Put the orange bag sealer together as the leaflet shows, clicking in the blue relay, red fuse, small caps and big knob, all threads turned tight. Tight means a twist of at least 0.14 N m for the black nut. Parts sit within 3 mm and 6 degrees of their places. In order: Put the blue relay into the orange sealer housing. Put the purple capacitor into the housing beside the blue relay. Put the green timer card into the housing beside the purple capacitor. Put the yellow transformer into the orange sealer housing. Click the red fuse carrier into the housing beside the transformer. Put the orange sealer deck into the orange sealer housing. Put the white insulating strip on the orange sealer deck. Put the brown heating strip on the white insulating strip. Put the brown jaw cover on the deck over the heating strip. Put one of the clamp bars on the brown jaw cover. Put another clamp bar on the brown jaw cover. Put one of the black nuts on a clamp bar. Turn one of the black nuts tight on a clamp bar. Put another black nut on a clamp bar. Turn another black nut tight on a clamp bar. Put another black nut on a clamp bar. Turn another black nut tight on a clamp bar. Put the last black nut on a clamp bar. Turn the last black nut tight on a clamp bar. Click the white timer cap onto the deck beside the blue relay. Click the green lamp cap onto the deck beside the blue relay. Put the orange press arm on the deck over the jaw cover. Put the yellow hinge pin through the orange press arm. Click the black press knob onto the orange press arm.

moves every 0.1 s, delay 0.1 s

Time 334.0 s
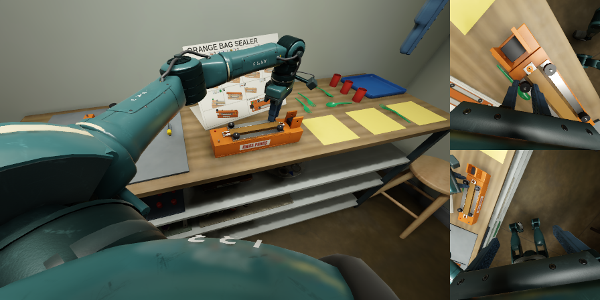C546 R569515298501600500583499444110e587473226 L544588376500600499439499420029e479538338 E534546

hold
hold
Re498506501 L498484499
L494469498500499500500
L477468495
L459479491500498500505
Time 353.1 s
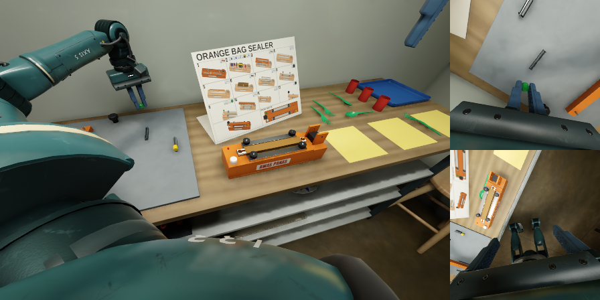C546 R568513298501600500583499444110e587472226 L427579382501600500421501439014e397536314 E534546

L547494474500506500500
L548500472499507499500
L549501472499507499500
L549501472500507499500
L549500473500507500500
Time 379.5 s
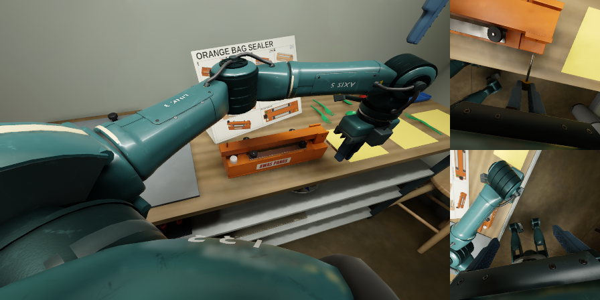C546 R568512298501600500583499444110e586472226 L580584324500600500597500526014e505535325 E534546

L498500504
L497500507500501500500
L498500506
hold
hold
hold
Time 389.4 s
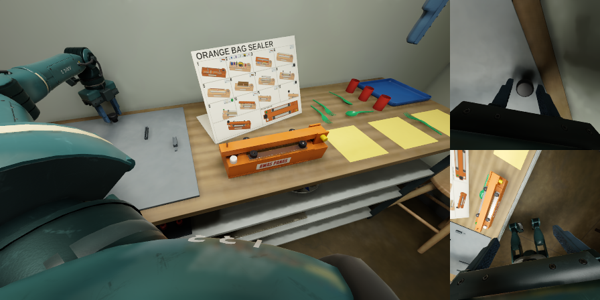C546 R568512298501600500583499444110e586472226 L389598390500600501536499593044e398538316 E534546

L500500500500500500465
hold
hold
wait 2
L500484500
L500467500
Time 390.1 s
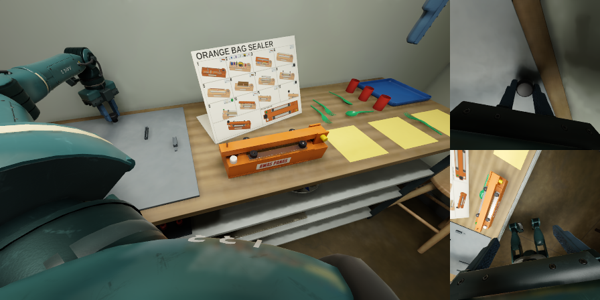C546 R568512298501600500583499444110e586472226 L389598390500600501536500593032e398538316 E534546

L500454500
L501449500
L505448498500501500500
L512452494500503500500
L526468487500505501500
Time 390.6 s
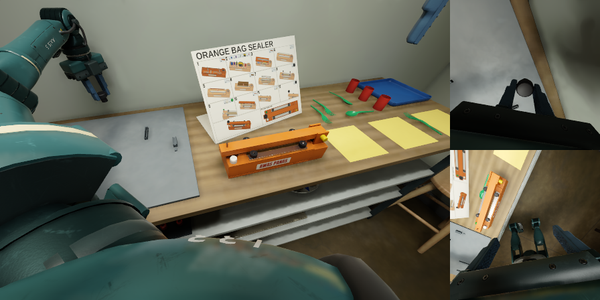C546 R568512298501600500583499444110e586472226 L390573390501600501537499593033e399535316 E534546

L540484479499507501500
L547495474499508500500
L549499473499508499500
L550501473499508499500
L550502474499508499500
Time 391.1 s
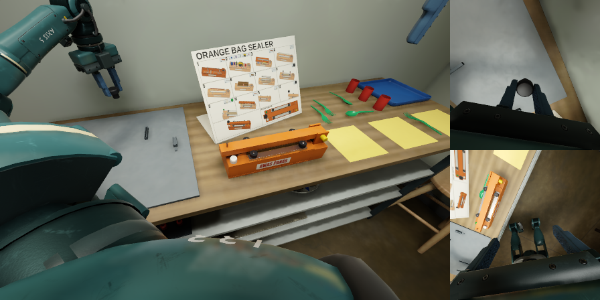C546 R568512298501600500583499444110e586472226 L409566380499600501547499588032e393534309 E534546

L550502474499509499500
L549501474499509499500
L549501474499508499500
L550501474499508499500
L550501474499508499500
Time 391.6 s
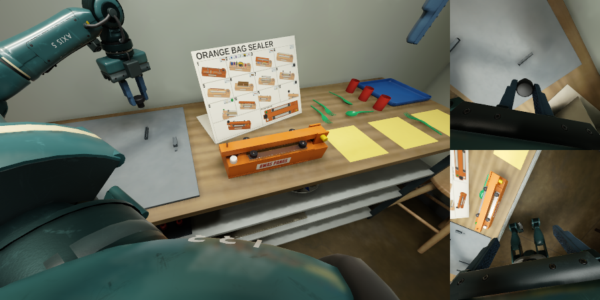C546 R568512298501600500583499444110e586472226 L437566365500600501561499579032e393534308 E534546

L550501474499508500500
L550501474499508500500
L550501474499509499500e518500520
Re501498500 L549501474499509499500e520498521
L548500475500508500500e524499523
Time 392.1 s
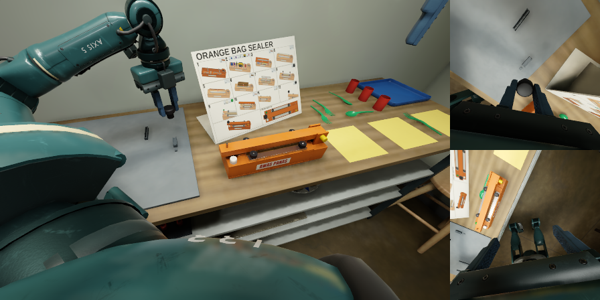C546 R568513298501600500583499444110e586473226 L463567352500600500572500569032e399536317 E534546

L548500475500508500500e529500525
L548500475500508499500e534500526
L548500475499508499500e537498525
L548502475499508500500
L542504478500507500500
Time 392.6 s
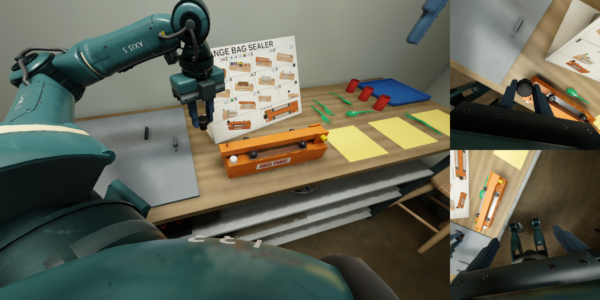C546 R568513298501600500583499444110e586473226 L489567338500600500582500558032e415535330 E534546

L534508482500506499500
L522510488500505499500
L512511493
L505507497
hold
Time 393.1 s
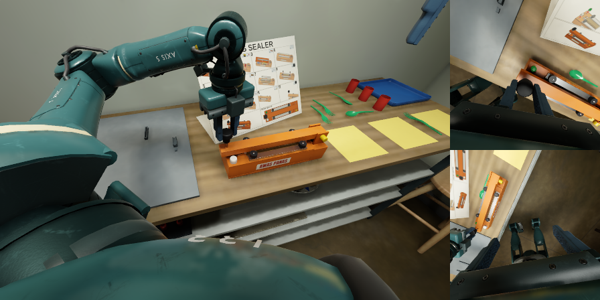C546 R568513298501600500583499444110e586472226 L502571331500600500586500551032e429536337 E534546

hold
L500501501500501500500
L500502500
L500503500
L500504500
L500505500
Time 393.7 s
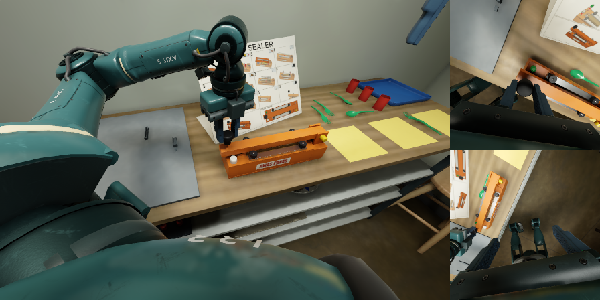C546 R568513298501600500583499444110e586472226 L502572331500600500587500550032e430536337 E534546

L500506500
L500505500
L500505500500500499500
L500505500
L500506500
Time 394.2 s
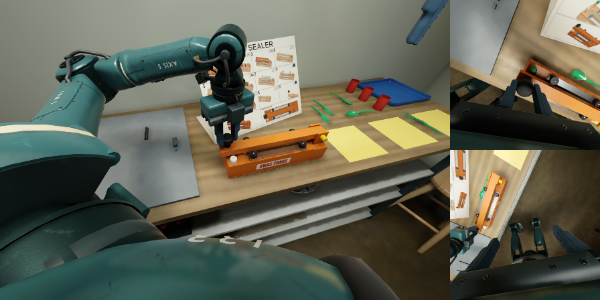C546 R568513298501600500583499444110e586472226 L502575331501600500587499550032e429537337 E534546

L500506500
L500505500
L500508500
L500510500
L500512500
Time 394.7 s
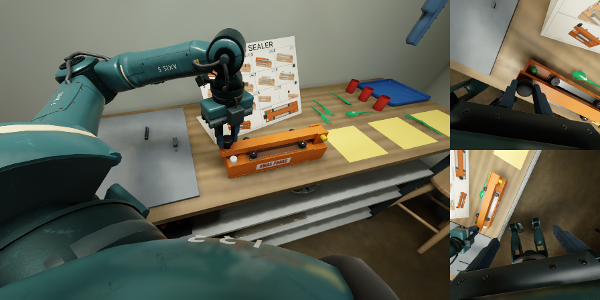C546 R568513298501600500583499444110e587473226 L502576332501600501587499550032e429538337 E534546

L500513500
L500501501
hold
hold
L500501500
hold
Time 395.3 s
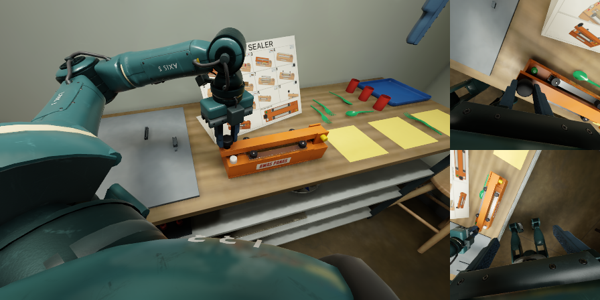C546 R569513298501600500583499444110e587472226 L502576331500600500587500550032e429538337 E534546

hold
L500500500
L500499500500500500510
L500499500500500500509
hold
hold
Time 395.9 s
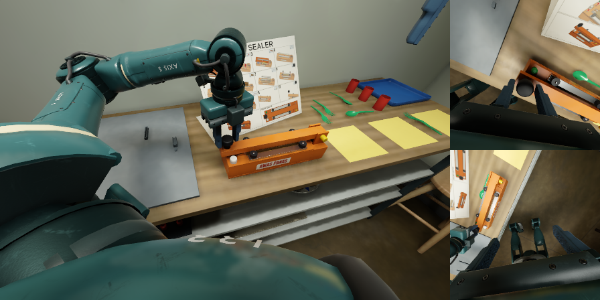C546 R568513298501600500583499444110e586472226 L502576331500600500587500550041e429538337 E534546

hold
hold
L500485500
L500470500
L496460501e500475499
L489458501e492468495
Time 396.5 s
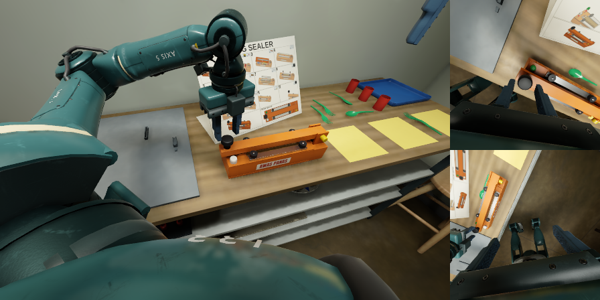C546 R568513298501600500583499444110e586472226 L502570331501600500587499550041e430536337 E534546

L476461502e481476490
L466470504500500500540e473488486
L459479504500500500540e468498483
L459484504499500500540
L466489503499500501540
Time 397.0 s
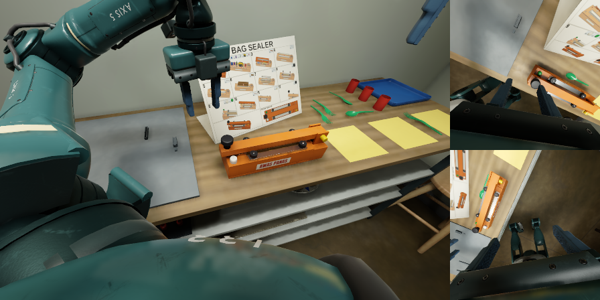C546 R569513298501600500583499444110e586472226 L489552333501600501587499550051e419526331 E534546

L475493503500500501540
L487497501500500501540
L495499500
hold
hold
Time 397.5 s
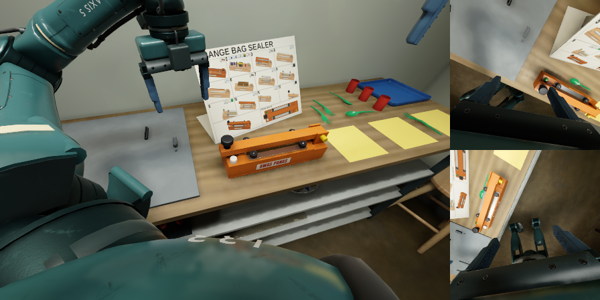C546 R568513298501600500583499444110e586472226 L477548334500600500587500550101e410528326 E534546

hold
hold
hold
hold
hold
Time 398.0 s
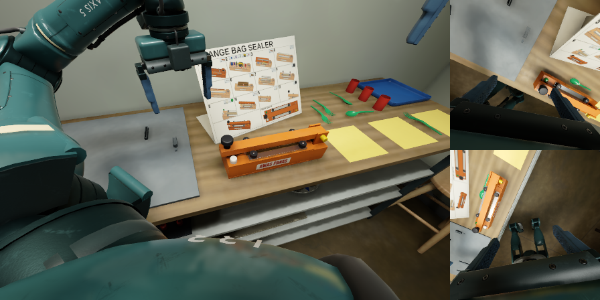C546 R568513298501600500583499444110e586472226 L477548334500600500587500550109e411528326 E534546

hold
hold
hold
hold
hold
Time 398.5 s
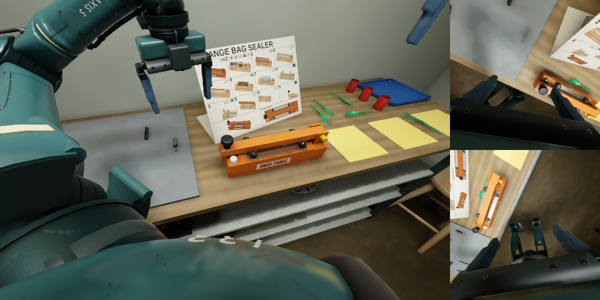C546 R568513298501600500583499444110e586472226 L477548334500600500587500550109e411528326 E534546

done
